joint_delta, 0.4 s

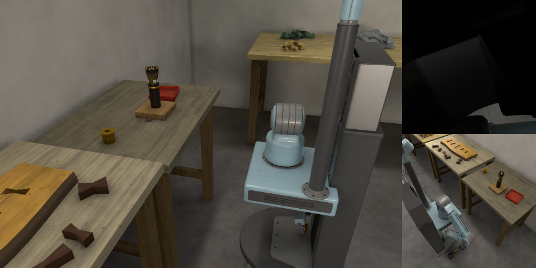R joints 85 118 -16 125 162 68 -89, -73 -75 301, -27 4 -96, 14 99 1, 50. Torso joints 368. Base. Camera 68 1087 1419, 26 -83 -49, -96 -28 -3

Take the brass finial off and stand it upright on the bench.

R499500500499500499501491 T543 B500500500
